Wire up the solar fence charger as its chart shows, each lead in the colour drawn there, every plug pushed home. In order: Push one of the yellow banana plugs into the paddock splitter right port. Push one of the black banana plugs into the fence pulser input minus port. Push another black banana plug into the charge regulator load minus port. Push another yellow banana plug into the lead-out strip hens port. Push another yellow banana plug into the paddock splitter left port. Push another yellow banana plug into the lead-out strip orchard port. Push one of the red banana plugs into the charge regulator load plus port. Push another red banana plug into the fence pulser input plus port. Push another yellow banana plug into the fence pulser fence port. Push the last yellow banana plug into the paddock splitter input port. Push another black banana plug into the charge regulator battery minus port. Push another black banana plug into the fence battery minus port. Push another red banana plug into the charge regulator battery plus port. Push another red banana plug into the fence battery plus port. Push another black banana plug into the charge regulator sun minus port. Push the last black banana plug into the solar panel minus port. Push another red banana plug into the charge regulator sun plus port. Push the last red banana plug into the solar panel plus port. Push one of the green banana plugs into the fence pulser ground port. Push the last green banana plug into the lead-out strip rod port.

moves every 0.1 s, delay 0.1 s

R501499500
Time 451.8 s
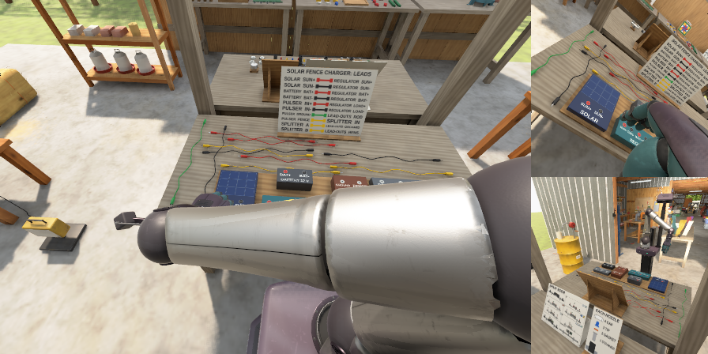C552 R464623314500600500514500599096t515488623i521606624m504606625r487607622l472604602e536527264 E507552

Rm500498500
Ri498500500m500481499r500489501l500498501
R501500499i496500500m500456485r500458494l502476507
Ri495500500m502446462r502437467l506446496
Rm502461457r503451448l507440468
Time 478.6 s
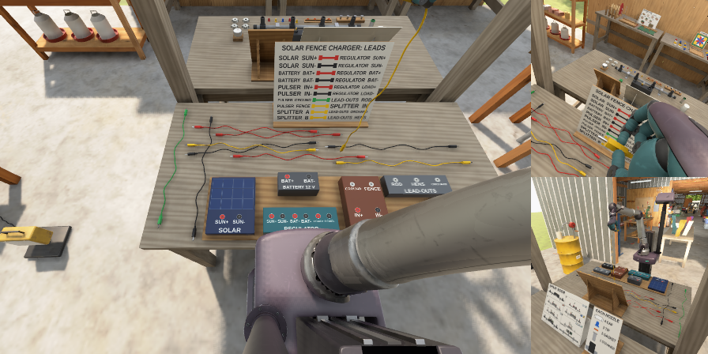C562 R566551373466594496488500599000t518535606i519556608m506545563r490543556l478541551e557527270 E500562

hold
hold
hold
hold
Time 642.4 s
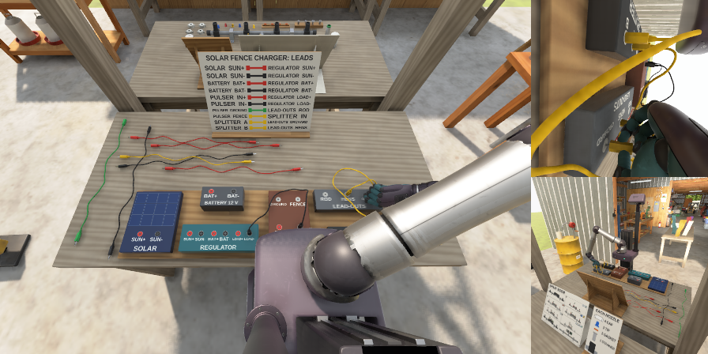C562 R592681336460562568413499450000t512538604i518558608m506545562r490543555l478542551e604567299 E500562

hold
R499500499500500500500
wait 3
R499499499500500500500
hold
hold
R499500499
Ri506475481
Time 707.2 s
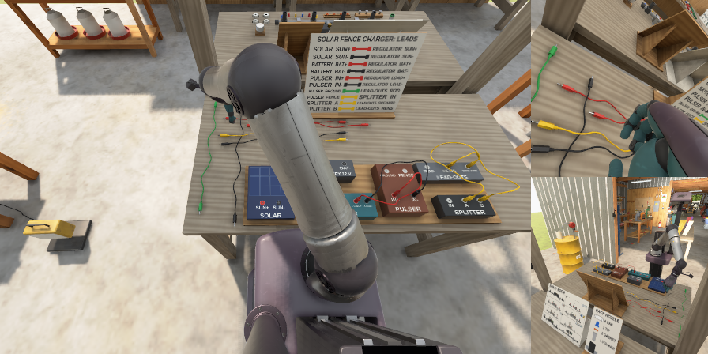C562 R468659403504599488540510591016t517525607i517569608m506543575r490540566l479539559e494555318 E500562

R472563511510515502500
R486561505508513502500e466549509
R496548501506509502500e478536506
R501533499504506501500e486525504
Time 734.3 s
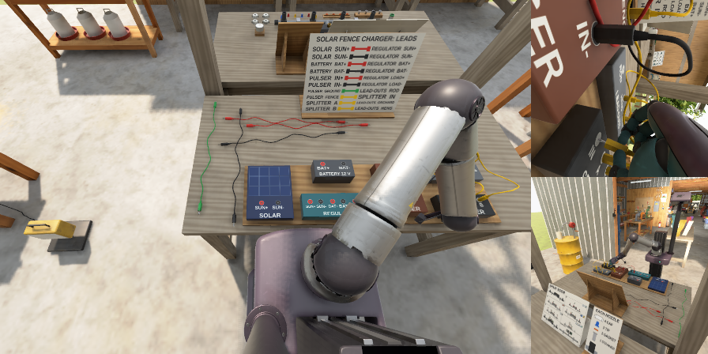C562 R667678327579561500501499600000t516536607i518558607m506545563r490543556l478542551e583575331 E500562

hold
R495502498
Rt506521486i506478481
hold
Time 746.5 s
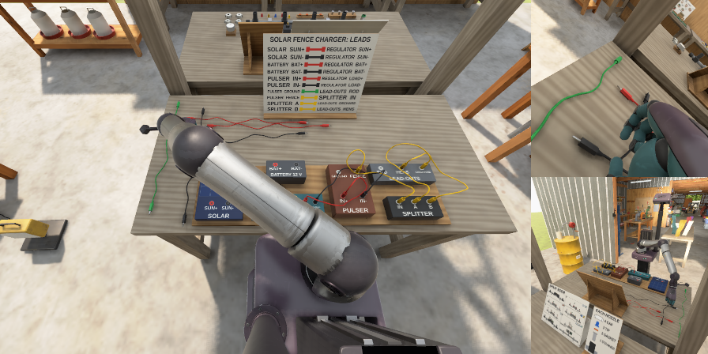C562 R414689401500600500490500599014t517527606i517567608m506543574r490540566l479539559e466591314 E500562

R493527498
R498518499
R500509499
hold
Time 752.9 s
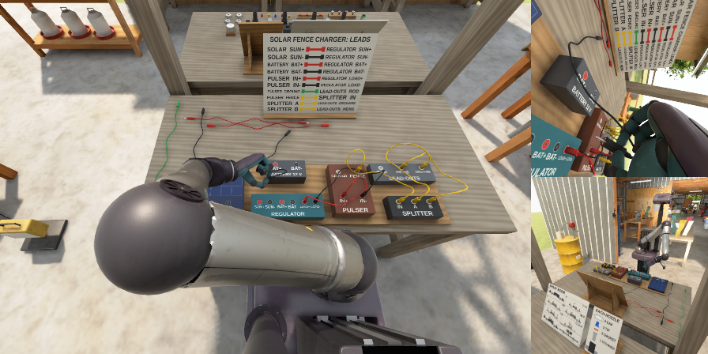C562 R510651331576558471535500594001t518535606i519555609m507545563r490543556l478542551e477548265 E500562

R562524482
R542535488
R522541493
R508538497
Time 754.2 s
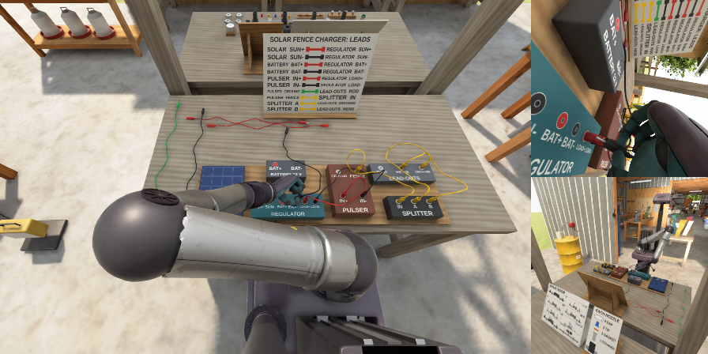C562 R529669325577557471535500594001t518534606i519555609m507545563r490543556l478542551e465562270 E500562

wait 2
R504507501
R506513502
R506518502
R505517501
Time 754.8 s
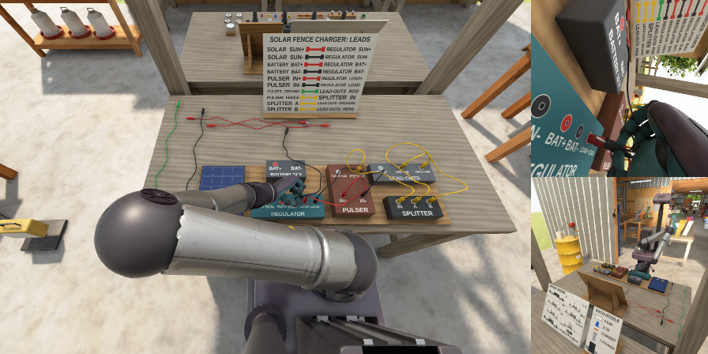C562 R530673326577557471535500594001t518534606i519555609m507545563r490543556l478542551e462566271 E500562

R503514500
R502510500
R501507500
R501504500
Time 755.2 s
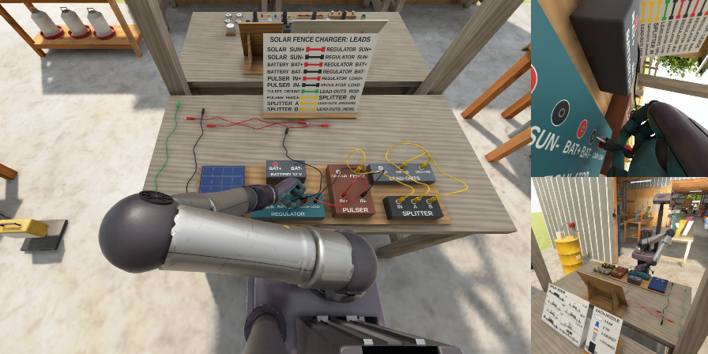C562 R531677326577557471535500594001t518534606i519555609m507545563r490543556l478542551e460570273 E500562

hold
hold
R500502500t502520489i507475475
hold
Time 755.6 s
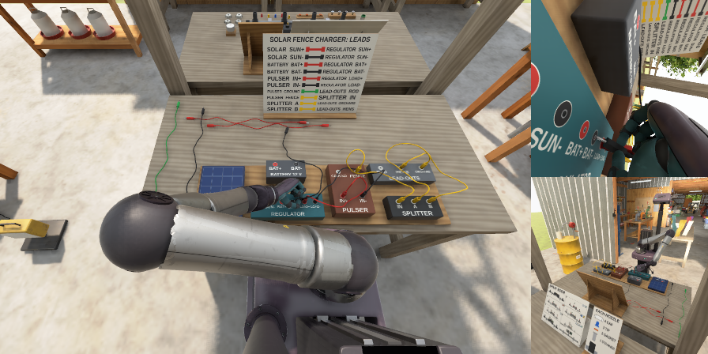C562 R531677326577557471535500594001t517534606i519555609m507545563r490543556l478542551e460571273 E500562

R499501499
R497501498
R496501498
R495501498
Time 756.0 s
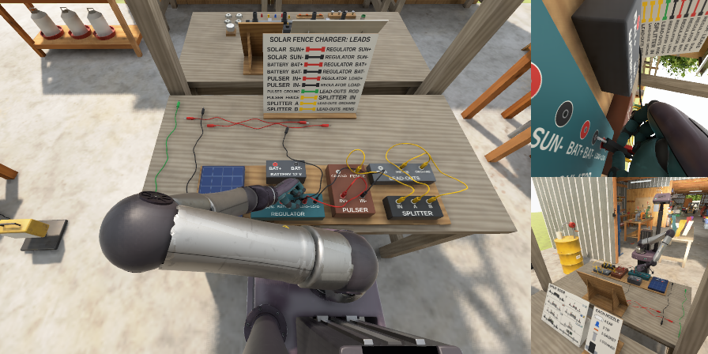C562 R530677326577557471535500594001t517534606i519555609m507545563r490543556l478542551e460570272 E500562

R494501498
R493501498
R494501500
R492501501
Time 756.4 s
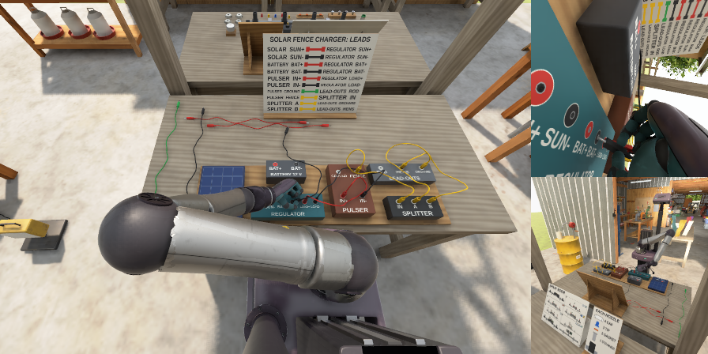C562 R529677325577557471535500594001t517534606i519555609m507545563r490543556l478542551e460570272 E500562

R491502503
R491502504
R492503504
R492504504
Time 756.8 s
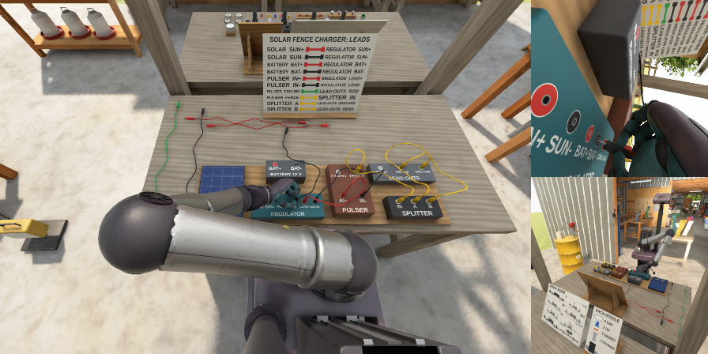C562 R526677326577557471535500594001t516534607i519555608m507545563r490543556l478542551e460570272 E500562

R493503503
R494503501
R496502500
hold
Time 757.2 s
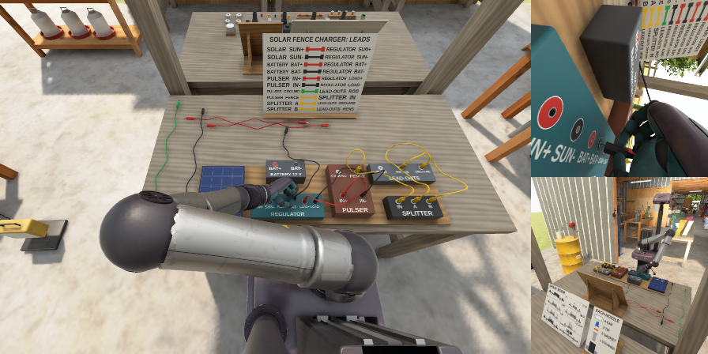C562 R525678327577557471535500594002t515533608i519555608m507545563r490543556l478542551e459571273 E500562

hold
hold
Rt505522486
hold
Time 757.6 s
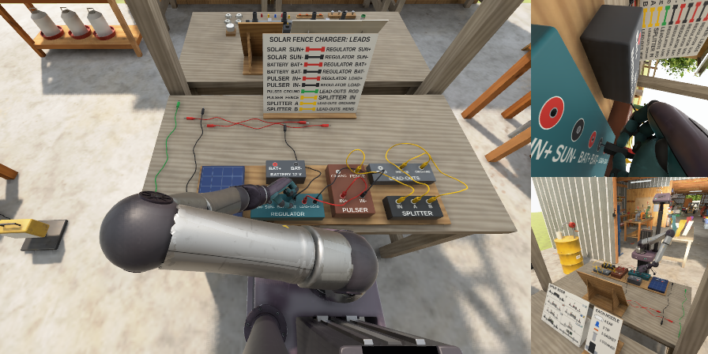C562 R525678327577557471535499594002t515533608i519555608m507545563r490543556l478542551e459571273 E500562

hold
hold
hold
hold
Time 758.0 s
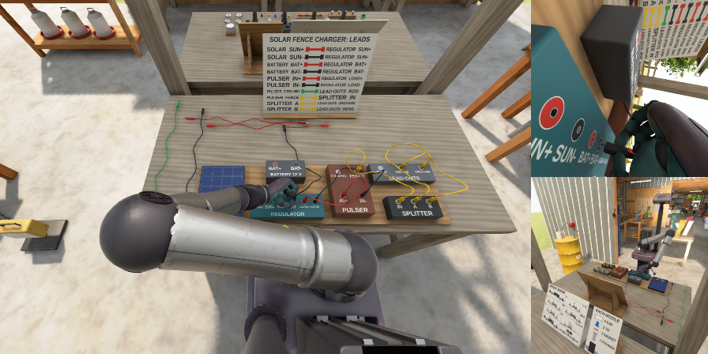C562 R525678327577557471535499594002t515533608i519555608m507545563r490543556l478542551e459571273 E500562

hold
R495501501
R494502501
R496503500
R499504499t506522486i506476477
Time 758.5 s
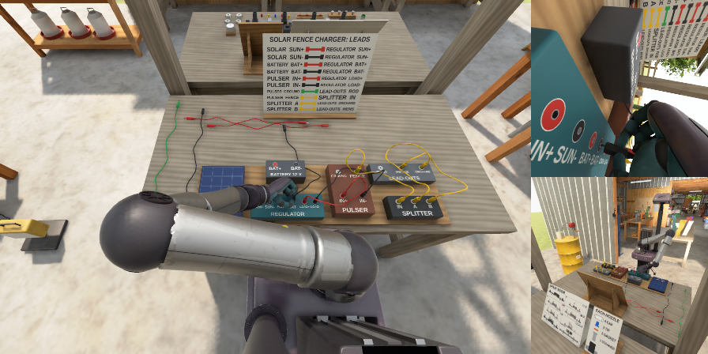C562 R525678327577556471535499594002t515533608i519555608m507545563r490543556l478542551e459571273 E500562

R499506498
R499507498
R499508497
R499509497
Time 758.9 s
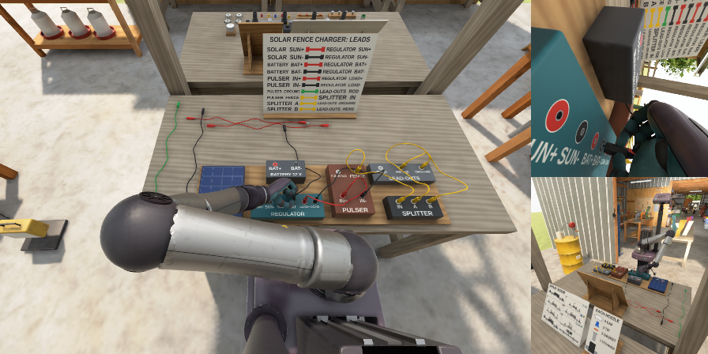C562 R525679327577557471535499594002t515533608i519555608m507545563r490543556l478542551e459572273 E500562

R499509497
R498508497
Rt506524482i506477482
hold
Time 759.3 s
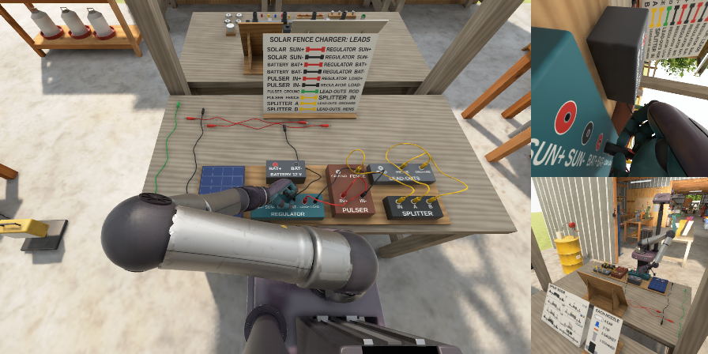C562 R525680327577557471535499594002t515534607i519556607m507545563r490543556l478542551e458573273 E500562

hold
R499505497t505518488i504481488
R500503497t502506497i502492497
R500501497t500498500i500501500
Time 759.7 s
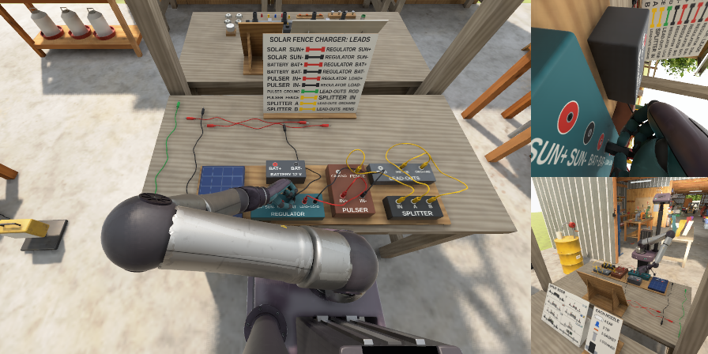C562 R525680327577557471535499594002t514534607i519557608m507545563r490543556l478542551e458573273 E500562

R501500497t500496500i499502499
R502498497t500494501i499504499
Rt501492501i498510499m500499505r500500503l500499501
Rt502496500i498511500m500498507r500499504l501498506
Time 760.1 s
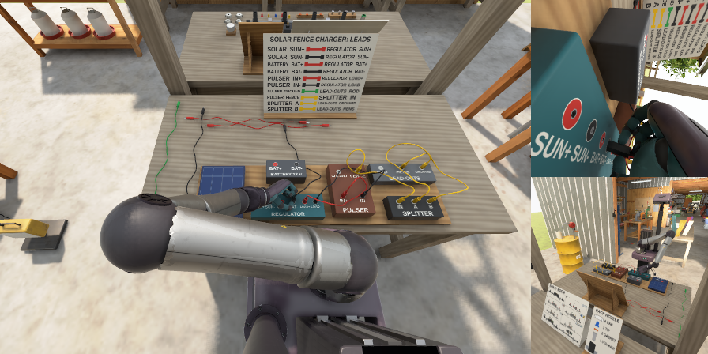C562 R525680326577557471535500594011t514528608i518562607m507545564r490543557l478541552e459572272 E500562

Rt502499499i499506500m500498508r500498507
Rt502501499i500501500m500500506r500499504l500499502
Ri500498500r500501503l500500502
Rm500501502r500500502
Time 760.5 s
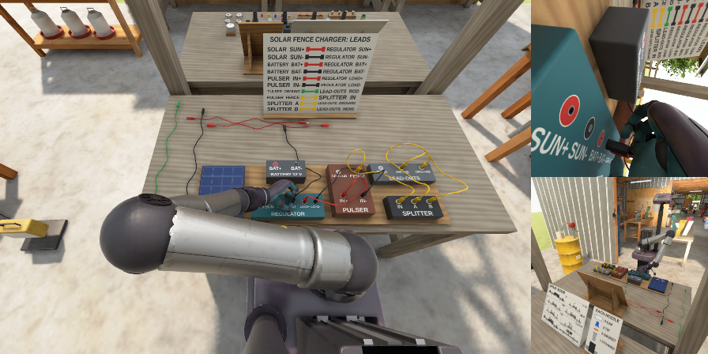C562 R525680326577557471535500594014t517527606i517568608m507544573r490542563l478539557e459572272 E500562

Rr500500502
Rm500500501l500500502
Rr500499502
hold
R499497501i500499500
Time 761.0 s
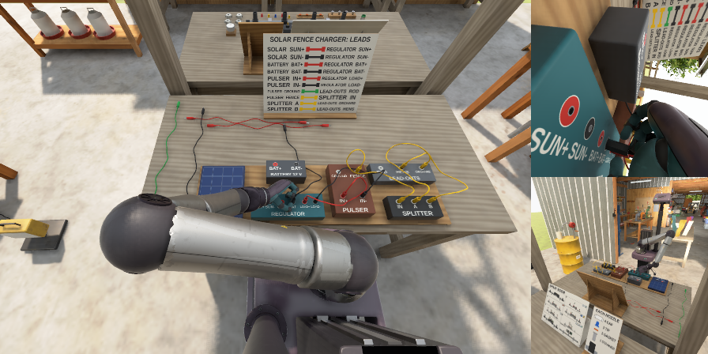C562 R525680326577557471535500594014t517527606i517567608m507544574r490540566l478539559e459572272 E500562

R493491503
R489482504
R488473504
R491459503500502501500
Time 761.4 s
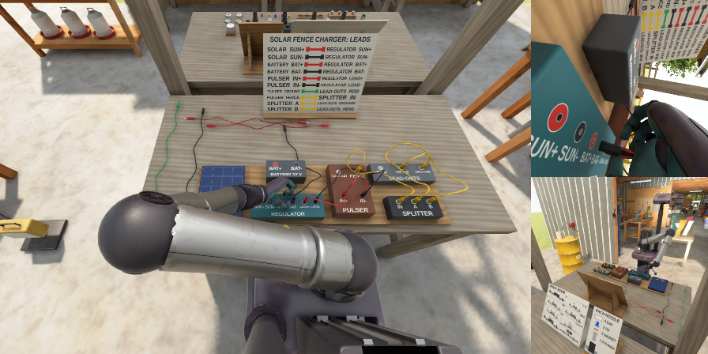C562 R522675327577557472535500594013t517527606i517566608m507544574r490540566l478539559e462567271 E500562

R495444503501505504500
R499440515503508507500
R502447536504512509500
R505461557506515511500
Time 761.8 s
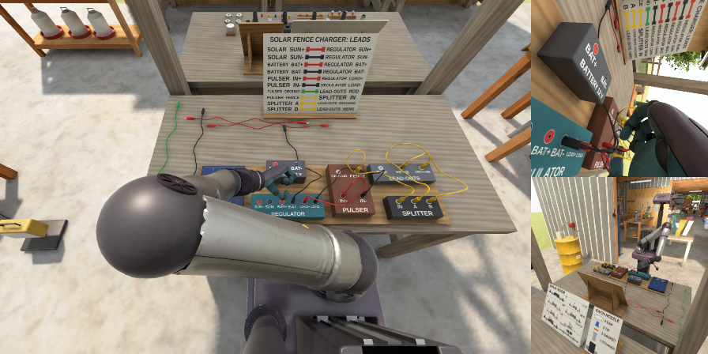C562 R520657332570563467542500591013t517527606i517566608m507544574r490540566l478539560e475550271 E500562

R505475572508519513500
R507485577510522515500
R508491579513525517500
R509494579516527518500
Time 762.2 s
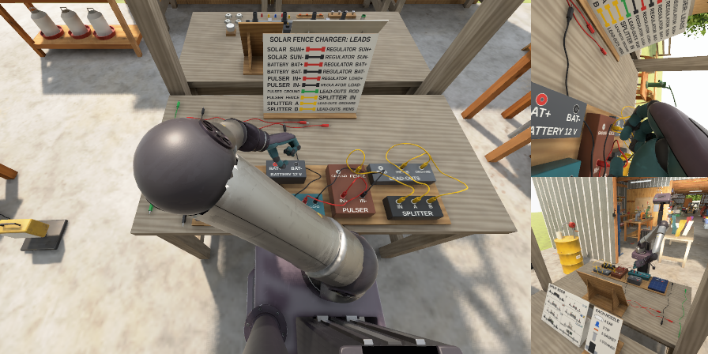C562 R521651357549577460563500577013t517527606i517566608m507544574r490540566l478539560e479549289 E500562

R508497578519529518500
R507500577521529517500
R507504575523529515500
R506511573523528512500
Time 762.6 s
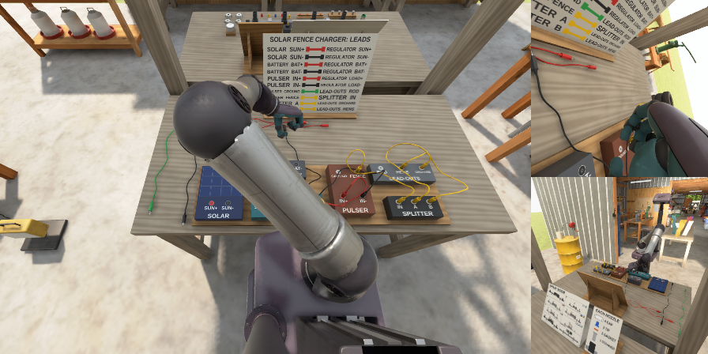C562 R522651384519593468586500551013t517527606i517566608m507544574r490540566l478539560e483556308 E500562

R506521570522526510500
R504535562520523508500
R504550550517520506500
R503559534514516504500
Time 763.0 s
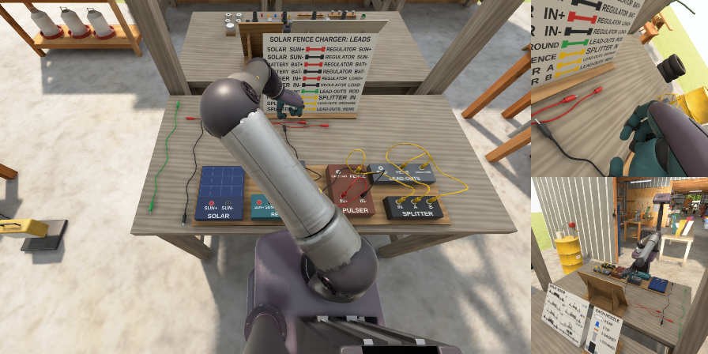C562 R523662407504599487597500525013t517527606i517566608m507544574r490540566l478539560e485571324 E500562

R502562518512513503500
R501554506509509502500
R501540500506506501500
R501524498504503501500
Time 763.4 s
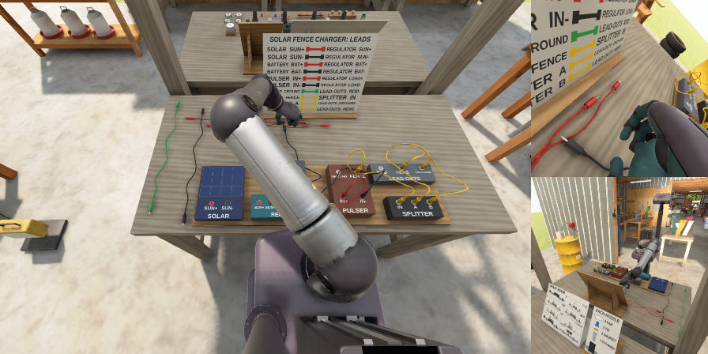C562 R523681412500600498599500512013t517527606i517566608m507544574r490540566l478539560e483584330 E500562

hold
R500504498501501500500
hold
R501500499
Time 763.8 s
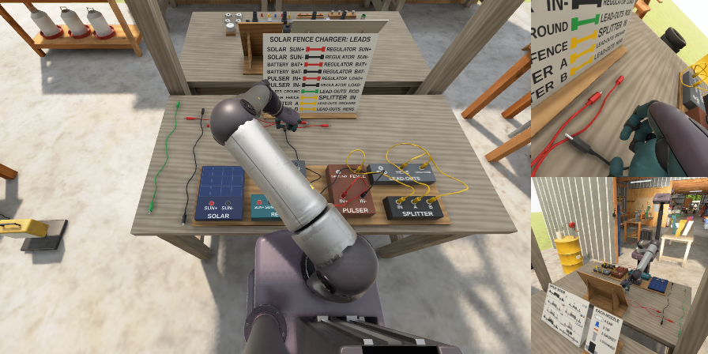C562 R523684412500600500599500510013t517527606i517566608m507544574r490540566l478539560e483586331 E500562

hold
hold
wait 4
R500502503
R500506507
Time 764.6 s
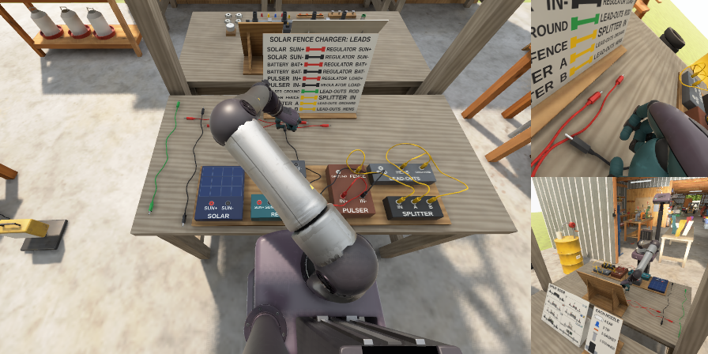C562 R523684412500600500599500510013t517527606i517566608m507544574r490540566l478539560e483586331 E500562

R499515515500502501500
R499523519500503501500
R499529517
R499530512500502500500
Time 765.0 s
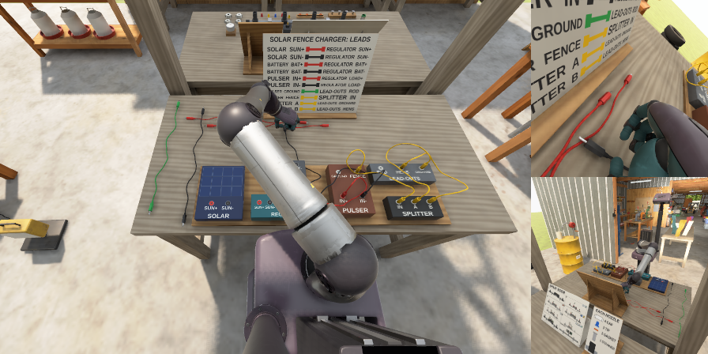C562 R522691418500600500600500508013t517527606i517566608m507544574r490540566l478539560e486594336 E500562

R500525505
R500517502
R501509500
R501503499
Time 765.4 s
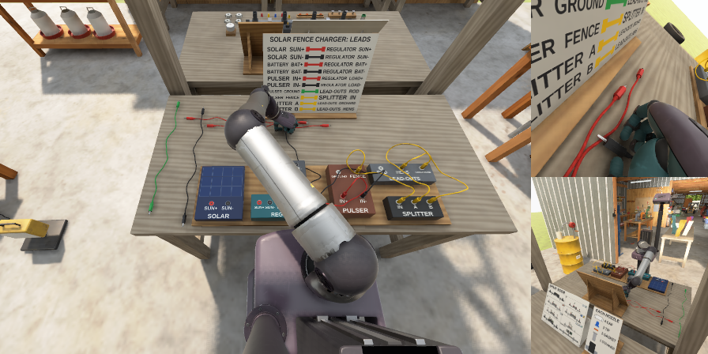C562 R522698419500600500600500507013t517527606i517566607m507544574r490540566l478539560e487601338 E500562

hold
hold
Rt501505500i501496501
hold
Ri500496501
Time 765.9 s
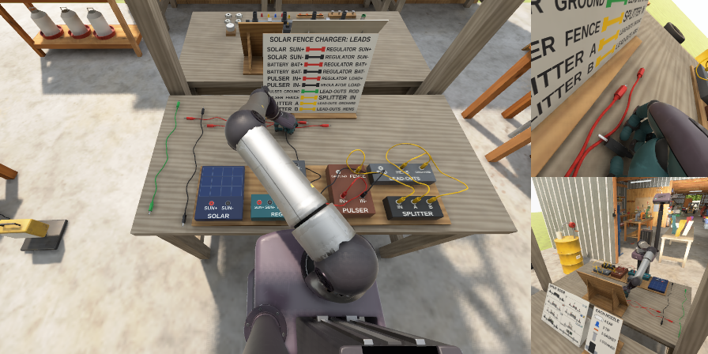C562 R522698419500600500600500507008t517530606i518563607m507544574r490540566l478539560e487601339 E500562

Rt500502500i500495500
Ri500495500
Rt500502500i501495500
Rt500501500i500500501
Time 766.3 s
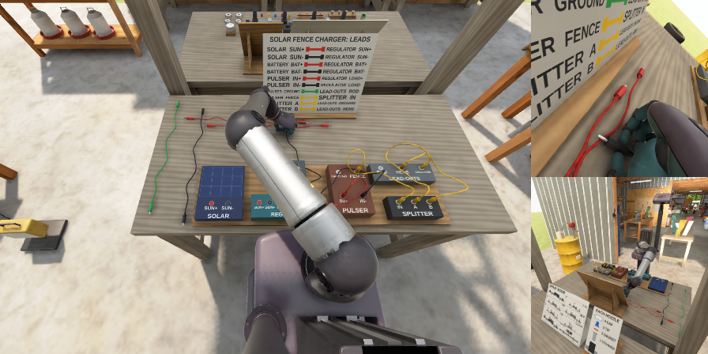C562 R522698419500600500600500507004t518532607i518559608m507544574r490540566l478539560e487601339 E500562

Rt501508496i502493496m500500499r500500499l501500499
Rt502517490i503484490m500500497r500500497l501500497
Rt503523485i504479484
R501497499i504480486m500500497r500500497l501500497
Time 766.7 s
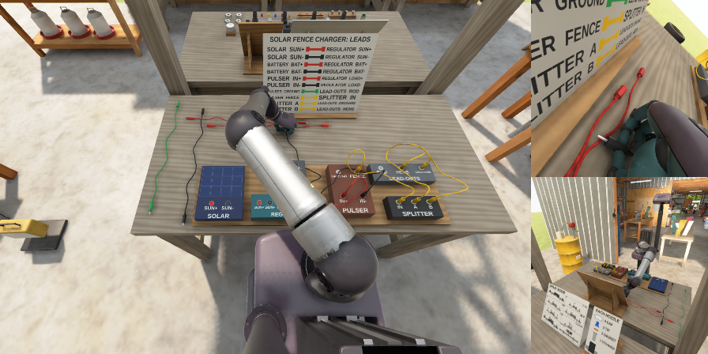C562 R522698419500600500600500507000t518535605i519557606m507544571r490540564l479539557e487601338 E500562

R501491499t503522486i504478485m500500497r500500497
R501481499m500500497r500500497l500500498
R501472499m500500497r500500497l500500498
R501469499i505478483m500500497r500500497l500500498
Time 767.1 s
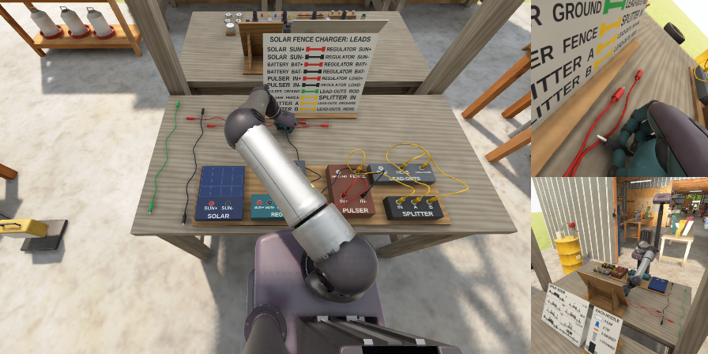C562 R522693419500600500600500507000t518536605i519557608m507544568r491540560l479540554e487597337 E500562

R501472499
R501480499m500500497r500501498l500501498
hold
hold
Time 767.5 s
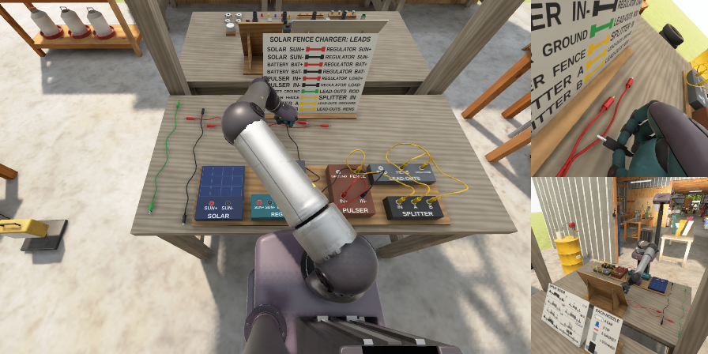C562 R522686419500600500600500507000t518536605i519557608m507544564r491540557l479540552e487592336 E500562

Rm500501498r499501499l500501499
hold
hold
R503495491r500502499
R505490480
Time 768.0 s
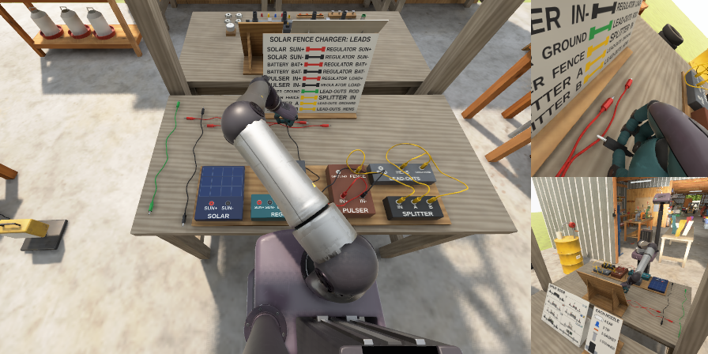C562 R522686419500600500600500507000t518536605i519557608m507545562r490542556l478541551e487592336 E500562

R509480462500499500500
R513472448497496500500
R514468441490486498500
R514469442481476496500
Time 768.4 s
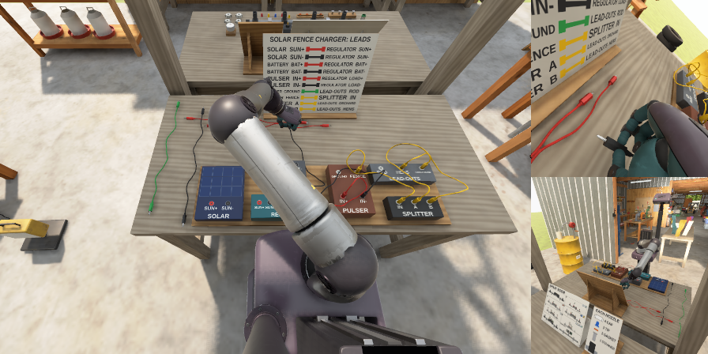C562 R526678404500600496599500512000t518536605i519557608m507545562r490543556l478541551e482578326 E500562

R512474450476469493500
R509479458474466490500
R506483465474465487500
R505484468476465485500
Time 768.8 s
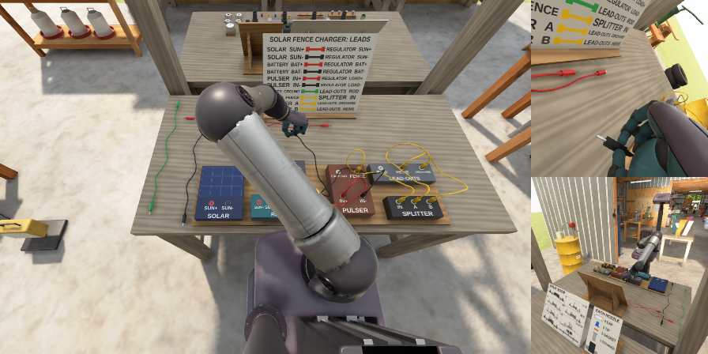C562 R529670388517594471587500549000t518536605i519557608m507545562r490543556l478541551e482566318 E500562

R504485469478465482500
R504485467480465480500
R505483461482465478500
R506482455484467478500t503521487i505478482
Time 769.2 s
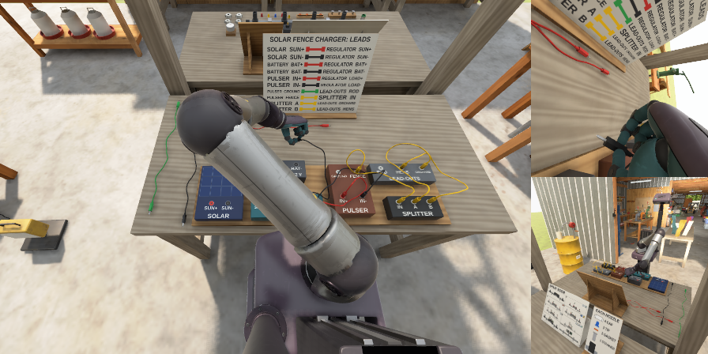C562 R532664377550578463560499580000t518536605i519557608m507545562r490543556l478541551e476563307 E500562

R508488451488473481500
R509498454492480486500
R508509468496488491500
R505514483
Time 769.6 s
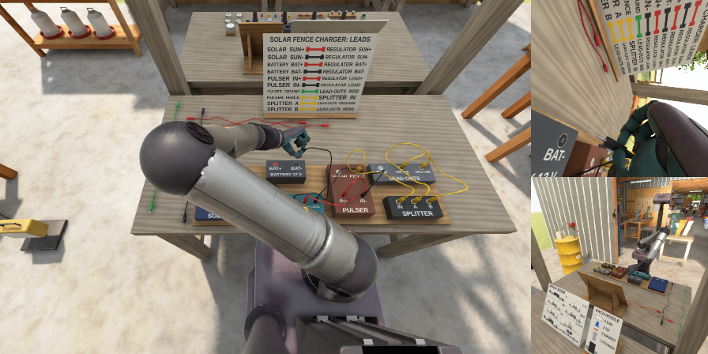C562 R535661363572563472536501593000t518536606i519557608m507545562r490543556l478541551e469563293 E500562

R502512494
hold
hold
hold
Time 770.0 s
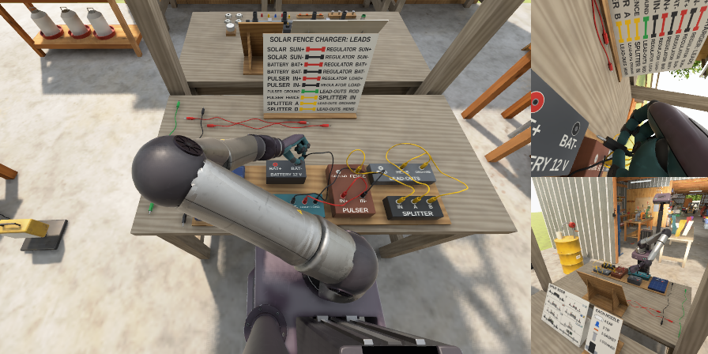C562 R535664361574562472535500594000t518536606i519557608m507545562r490543556l478541551e466566292 E500562

hold
R503507500502502500500i505477481
R506514500503503499500
R507518500
R506517499
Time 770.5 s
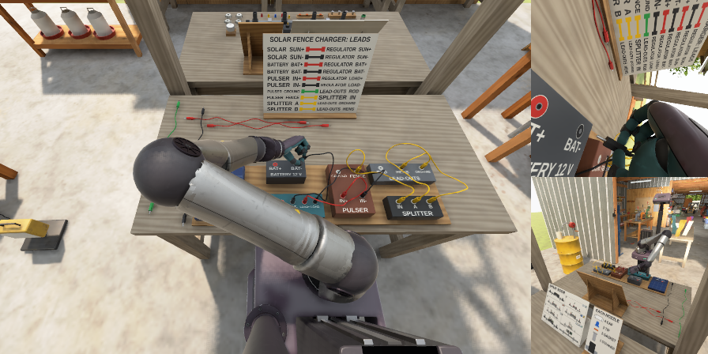C562 R536668361574561472537498593000t518536606i519557608m507545562r490543556l478541551e464570294 E500562

R503514499
R502511499501500501500
R501507499
hold
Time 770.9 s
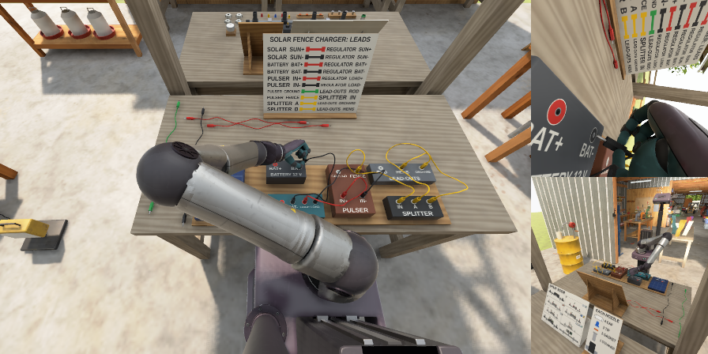C562 R537672361574562472537497593000t518536605i519557608m507545562r490543556l478541551e463574295 E500562

R500502499
hold
hold
R498501499
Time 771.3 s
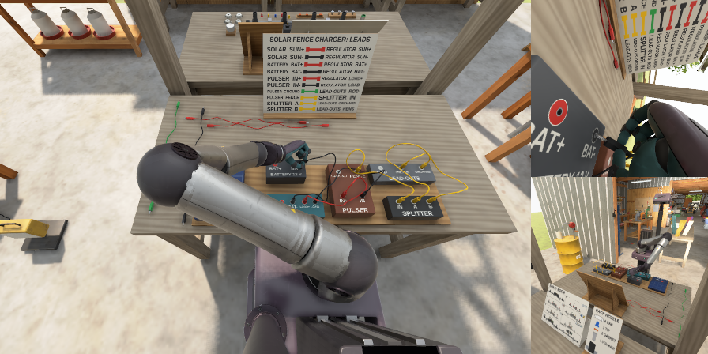C562 R537673361573562472537497593000t517536605i519557608m507545562r490543556l478541551e463574295 E500562

R496500499
R495500499
R494500498
R494501498
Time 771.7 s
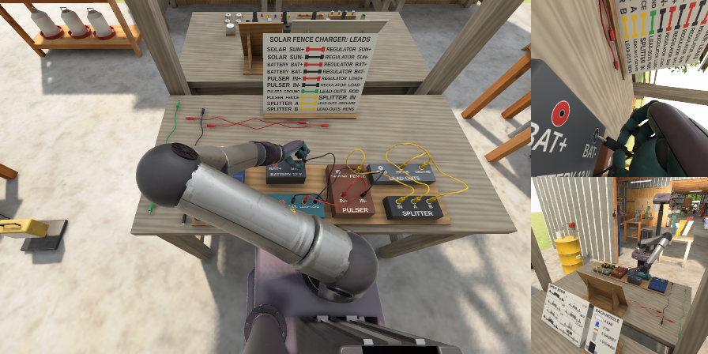C562 R536673361573562472537497593000t517536605i519557608m507545562r490543556l478541551e463574295 E500562

R494501498
R494500499
R492500501
R490501503
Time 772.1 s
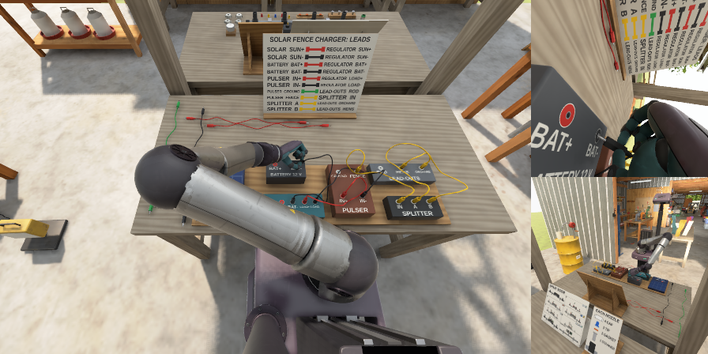C562 R534672361573562472537497593000t518536606i519557608m507545562r490543556l478541551e462574294 E500562

R490501504
R490502504
R490503504
R491504503t505521487i506477480
